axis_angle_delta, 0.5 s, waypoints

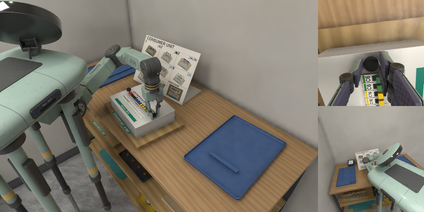R 368 -360 121, 0 0 -100, -73 68 0, 27. Base. Camera -383 -712 829, 71 31 -63, 37 -93 -4

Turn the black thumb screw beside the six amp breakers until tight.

position: 0.0 0.0 0.0; rotation: 0.00 0.00 1.00 58.7; gripper: 2.9
base: 0.0 0.0 0.0
